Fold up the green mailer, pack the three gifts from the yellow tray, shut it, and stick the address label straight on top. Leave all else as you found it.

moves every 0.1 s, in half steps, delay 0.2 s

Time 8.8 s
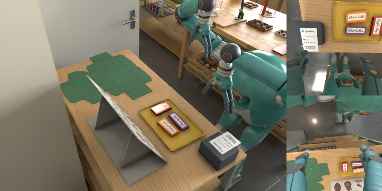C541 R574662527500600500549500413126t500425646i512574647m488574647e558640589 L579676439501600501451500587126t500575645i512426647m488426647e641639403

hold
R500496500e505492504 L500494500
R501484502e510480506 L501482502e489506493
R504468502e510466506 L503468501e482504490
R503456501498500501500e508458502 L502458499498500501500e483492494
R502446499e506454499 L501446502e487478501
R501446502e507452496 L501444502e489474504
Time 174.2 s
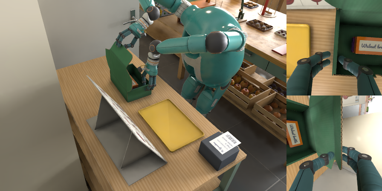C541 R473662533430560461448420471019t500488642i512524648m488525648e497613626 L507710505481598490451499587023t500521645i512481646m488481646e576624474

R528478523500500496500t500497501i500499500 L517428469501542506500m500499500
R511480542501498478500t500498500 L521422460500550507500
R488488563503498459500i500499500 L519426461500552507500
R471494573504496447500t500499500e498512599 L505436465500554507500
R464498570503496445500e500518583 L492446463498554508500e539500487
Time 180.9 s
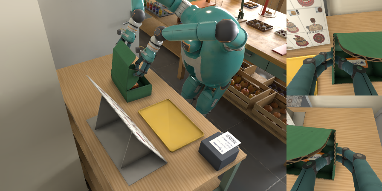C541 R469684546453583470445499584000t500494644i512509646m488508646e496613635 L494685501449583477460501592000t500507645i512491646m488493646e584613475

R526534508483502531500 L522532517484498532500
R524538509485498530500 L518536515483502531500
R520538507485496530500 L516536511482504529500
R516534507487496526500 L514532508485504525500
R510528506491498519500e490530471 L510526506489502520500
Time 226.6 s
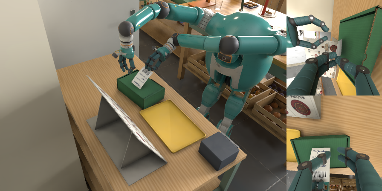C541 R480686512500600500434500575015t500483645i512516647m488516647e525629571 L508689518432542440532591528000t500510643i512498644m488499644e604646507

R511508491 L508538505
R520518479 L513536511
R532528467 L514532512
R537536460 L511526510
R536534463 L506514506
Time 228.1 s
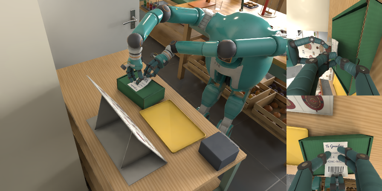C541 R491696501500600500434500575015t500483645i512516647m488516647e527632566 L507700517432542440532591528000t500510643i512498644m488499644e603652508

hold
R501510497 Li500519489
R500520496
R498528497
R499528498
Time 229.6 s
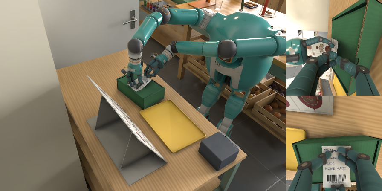C541 R490702500499600499435500576015t500484645i512516646m488516646e526636566 L508700517432542440532591528000t500510643i512499644m488499644e603652508

R500536500i500501501 Lt500501500i500499500m500499500
R500542500t500502500i500498500m500497499 Lt500502500i500498500m500498500
R498544501t500505498i500496499m500494498 Lt500503500i500497500m500497500
R498544501t500509497i500492498m500491497 L500498500i500497500m500497500
Rt500512496i500489498m500490497 L501496502t500502499i500497500m500497500
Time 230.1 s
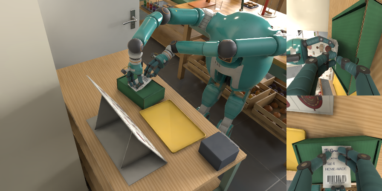C541 R491703500499600498435501576015t500484644i512517645m488516646e526636566 L508700517432542440532591528000t500513643i512498644m488497644e603652508

Rt500512496i500490498m500492497 L505492504
Rt500507498m500495499 L508490509t500499498
Rt500500501i500498502m500500501 L517486518
Rt500496503i500502503m500503503 L527482526t500495497
Rt500493504i500505504m500505504 L530478527t500498500i500493501m500493501e504486491
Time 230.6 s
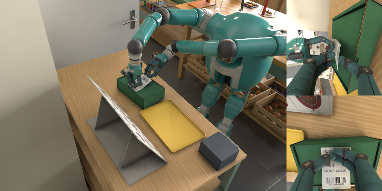C541 R490704500499600498435501576000t500497639i512507641m488506641e525636566 L509699518432542440532591528008t500519645i512495644m488494644e603651507

Rt500492505i500506505m500507504 L528482523t500500502i500492502m500492502
Rt500490505 L518490515500500500500i500492502m500492502
Ri500507505m500508504 Lt500501502i500495501
Rt500489506m500509505 L496500498i500497501m500497501
Ri500508505
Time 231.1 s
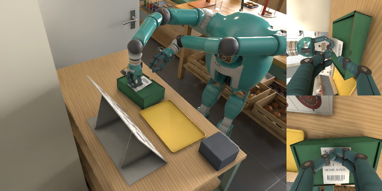C541 R490704500499600498435500576000t500496639i512507641m488506641e526636566 L517694525431542441532591528011t500516644i512487646m488487646e604648506

Rt500489506
Li500499500
Ri500508505 L494502497
Rt500488506m500509505 L491502496
L494504497
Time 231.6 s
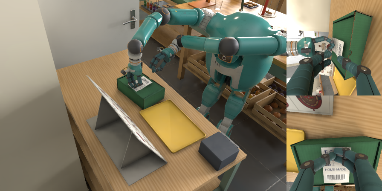C541 R490704500499600498435501576000t500496640i512507641m488506642e526636566 L517694525432542440532591528014t500516645i512485647m488485647e604648506

hold
L496502498
Rm500509504
R502526503 L501498490502500496500
R502496503t500488505i500508505 L514494473509500488500
R511476510t500488505i500509505m500509504 L531486454517500481500
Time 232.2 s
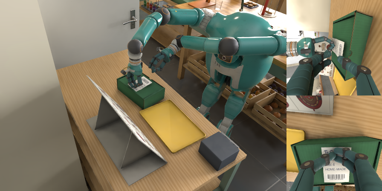C541 R490704500499600498435501576000t500495640i512507642m488506642e526636566 L516694525432542440532591528014t500516645i512485647m488485647e604648506

R532476527m500506502e494456541 L547478438524500474500
R544492539t500497501 L556474430527500468500
R531524528i500501500 L560476428530500464500
R512540512 L559482426530498464500
R501530502 L555482424531498466500
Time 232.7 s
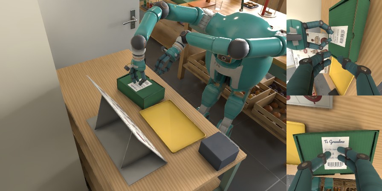C541 R496700505500600499434500575016t500483645i512516647m488516646e524629573 L526690512442563449548577541014t500516645i512485647m488485647e611641489

L551482428527500468500
L543486440523500472500
R498512501t500498501 L529490458517500481500
R498496501i500500501 L511496480508500490500
R508482509
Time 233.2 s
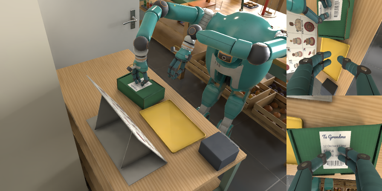C541 R498703507499600499434501576016t500484645i512517646m488516646e523630575 L541684494464588469566547558014t500516645i512485647m488485647e624637471

R531480528 L500502500
R544496539
R531526526t500501500
R511540510
R501528502
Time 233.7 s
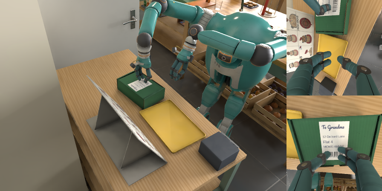C541 R503700512500600499434500575018t500482646i512517647m488516646e523625582 L543683492468591472568543559014t500516645i512485647m488485647e626636469

hold
Ri500499500
Rt500499500
hold
Ri500498500 L497500499
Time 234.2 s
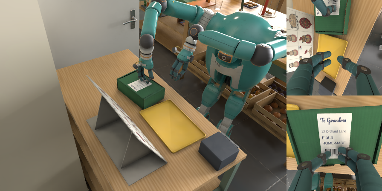C541 R505703513500600499434501575017t500483645i512518646m488516646e522626583 L543684492468591472568543559014t500516645i512485647m488485647e626637469

hold
Rt500501500i500499500m500499500
Rt500504499i500497499m500496499
Rt500507498i500495499m500494498
Rt500508498i500494499m500494498 L499500498
hold
Rt500503500m500499500 L500502500
Rt500499501i500498501m500501501
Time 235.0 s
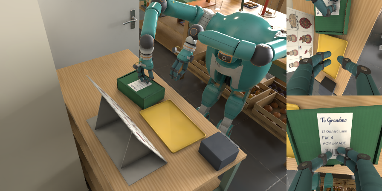C541 R505703513500600499434501575009t500487643i512515645m488512645e522626583 L543684492468591472568543559014t500516645i512485647m488485647e626637469

Rt500497501i500500501m500503501
Rt500496502m500503501 Lt500503500i500497500m500497500
R500496500t500492502i500504502m500507501 Lt500511500i500489500m500489500
R500472500t500483503i500513503m500515502 Lt500512500i500488500m500488500
R488442503t500478502i500519502m500520501e508476505
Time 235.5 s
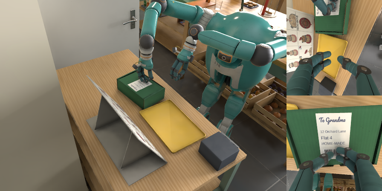C541 R504703513500600499435500576005t500490643i512513644m488512645e522626583 L543684492468591472568543559017t500517645i512483647m488484647e626637469

R475424508t500481501i500518501m500518501e510470506
R455432517i500512500
R436446521
R424456524
R424458524
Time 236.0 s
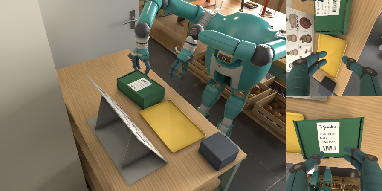C541 R497688516500600499434501575050t500466646i512533647m488533647e523621585 L543684492468590472568543559039t500528645i512472647m488473647e626637469

R435462520
R449470516
R471484510
R489496504
hold
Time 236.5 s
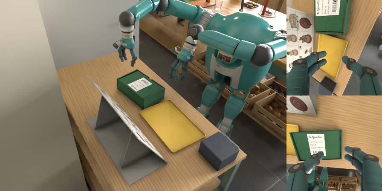C541 R480678521500600500434501575053t500464646i512534647m488534647e523623582 L543684492468590472568543559039t500528645i512472647m488473647e626637469

L500500500
hold
hold
hold
R501502497 L501500502
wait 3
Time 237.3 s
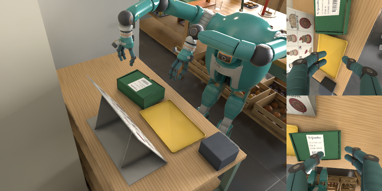C541 R480678521500600500434500575053t500464646i512534647m488534647e524623581 L543684492468591472568542559039t500528645i512472647m488473647e626637469

R513510490t500507500i500493500m500493500
R528520477t500512500i500487500m500488500
R541530464t500512500m500487500 L502502499
R547536458t500513500i500487500m500487500
R552538458t500505499i500496499m500496499
R550538459t500515495i500489496m500489496e507500477
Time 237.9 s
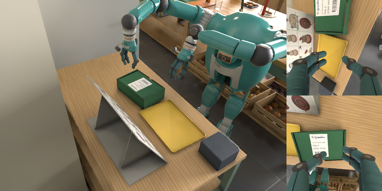C541 R485681517500600500434500575034t500474646i512525647m488525647e524624580 L544684492468591472568542559039t500528645i512472647m488473647e626637469

R543542466t500503499i500497499m500497499
R531544475t500512496i500490497m500490497
R517548485t500497502i500501502m500501502
R506542494t500503499i500498500m500498500
R502536499500500500500t500510496i500493498m500492498
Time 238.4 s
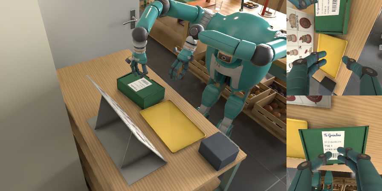C541 R496691507500600500434500575012t500486643i512515645m488515645e525625575 L544684492468591472568543559039t500528645i512472647m488473647e626637469

R500530500t500496502i500502501m500502501
R500528500
R500530500
R498530501
R498530501
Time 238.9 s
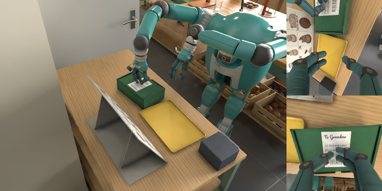C541 R498702506500600500434500575008t500487644i512513646m488513646e524629574 L544684492468591472568542559039t500528645i512472647m488473647e626637469

R498532501t500496501i500502501
Rt500496502i500502502
Rt500495502m500501501
R498526501t500498501i500501501m500500501
R498508501t500502500i500499500m500497499
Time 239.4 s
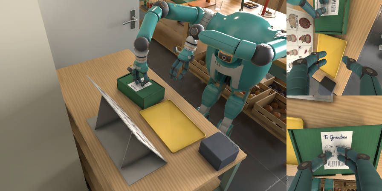C541 R498703506499600499435500576012t500486644i512515645m488515646e524630574 L544684492468591472568542559039t500528645i512472647m488473647e626637469

R503488505t500506498i500496499m500495498
R523480524m500495498
R544482539t500496502i500502502m500503502
R536508534m500504502e498478536
R516524516i500504502
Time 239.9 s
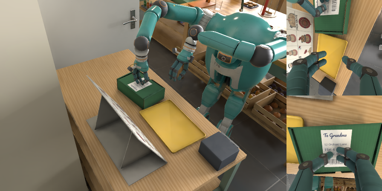C541 R500701507500600500434500575005t500490643i512512645m488512644e523628577 L543684491468591472568542560039t500528645i512472647m488473647e626637469

hold
hold
R500500500500500500500 L500500500
Rt500498500
hold
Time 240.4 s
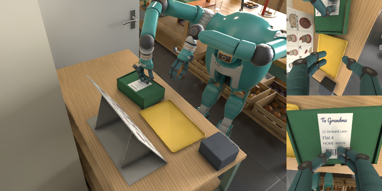C541 R505703512500600500435500576014t500484645i512516646m488515646e523625582 L544684492468591472568542559039t500528645i512472647m488473647e626636469

Rt500499500
L500500500
R500504500
R498510501 L496502500
R498518501 L495504499
R498530501
R498538501 L496504498
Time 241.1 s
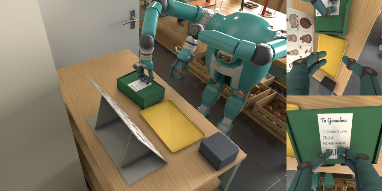C541 R505703512500600500435500576016t500483645i512516646m488515646e523625582 L543683492468590472568543559039t500528645i512472647m488473647e626636469

R497538502
hold
Rt500499502
Ri500498502m500500501
hold
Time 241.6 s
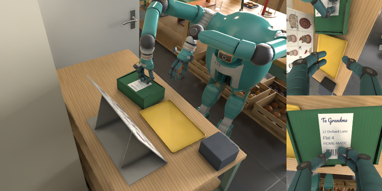C541 R505703512499600498435501576016t500484644i512517646m488516646e522626582 L543684492468591472568543559039t500528645i512472647m488473647e625637470

hold
Ri500497502
Rt500498502
hold
Rt500497502i500497501
L492500495
Rt500497502i500496501 L491500493
hold
Rt500496502
R497540502 L494502497
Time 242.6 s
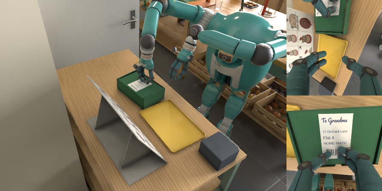C541 R505703512499600498435500576015t500484645i512517646m488516647e522626582 L543684492468590472568543559039t500528645i512472647m488473647e625637470

Ri500496501m500501500
R497532502t500490502i500502501m500507500
R497512502t500479502i500512502m500518500
R495486503t500471501i500521501m500519500
R491450508t500470500i500524501m500514500
R481424516t500486499i500514499
R462436529t500503499i500503499m500502500
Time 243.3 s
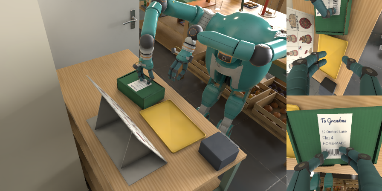C541 R504702512500600500434500575040t500469647i512524648m488528647e522626582 L542684491468591472568542559039t500528645i512472647m488473647e625637470

R441458542t500509500i500498499e499490522 L500504500
R431468545t500509500
R431466545
R432466547i500499500
R436468545
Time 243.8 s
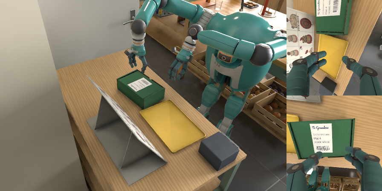C541 R493686521500600500434500576056t500462646i512536647m488535647e523621589 L542684491468590472568543559039t500528645i512472647m488473647e625636470

R445474537
R461484525502500499500
R480494514
hold
hold
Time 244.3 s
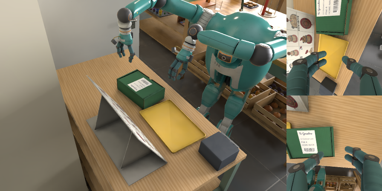C541 R477678532500600500434500576053t500464646i512535647m488535647e522622591 L542683491468590472568543559039t500528645i512472647m488473647e625636470

hold
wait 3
R502504499
hold
hold
hold
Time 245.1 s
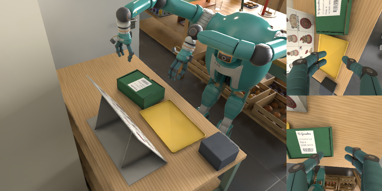C541 R477678532500600500434500575053t500464646i512535647m488535647e522622591 L542684491468590472568543559039t500528645i512472647m488473647e625636470

hold
hold
hold
hold
hold
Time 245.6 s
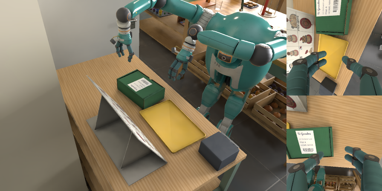C541 R477678532500600500434500576053t500464646i512535647m488535647e522622591 L542684491468591472568543559039t500528645i512472647m488473647e625637470

hold
hold
hold
hold
hold
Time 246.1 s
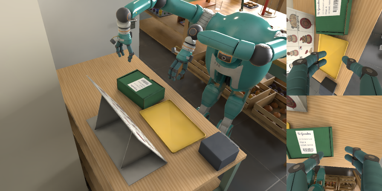C541 R477678532500600500434500576053t500464646i512535647m488535647e522622591 L542684491468591472568543559039t500528645i512472647m488473647e625637470

done
